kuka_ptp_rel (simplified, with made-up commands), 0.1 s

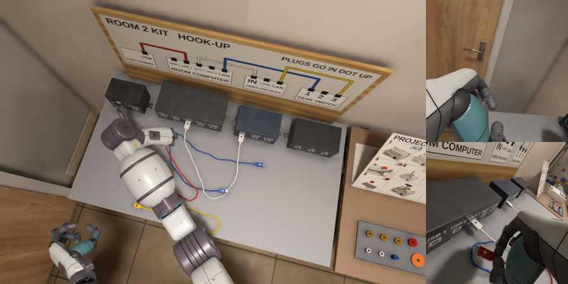R joints 55 -4 -8 55 -34 -115 111, 798 -222 85, 4 -2 -100, -39 -92 0, 0, tips 25 47 134, 30 66 136, 9 55 82. L joints 32 29 -39 134 -10 -99 115, 606 105 273, 61 -38 -69, -53 -85 0, 14, tips 24 -34 134, 26 -82 136, 9 -55 93. Torso joints 556. Base. Camera 430 -249 1160, 25 -13 -96, -46 -89 0

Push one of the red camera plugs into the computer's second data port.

R: PTP_REL {A1 1.13, A2 -0.78, A3 2.80, A4 -1.24, A5 -2.05, A6 -0.21, A7 0.79}
R: SET_thumb({thumb_x -0.3, thumb_y 1.0, thumb_z -1.0})
R: SET_index({index_x 0.4, index_y -1.0, index_z -1.0})
R: SET_middle({middle_x 0.0, middle_y 0.0, middle_z -1.0})
L: PTP_REL {A1 0.01, A2 0.05, A3 0.06, A4 0.11, A5 0.02, A6 -0.02, A7 0.00}
L: GRIP(13.4)
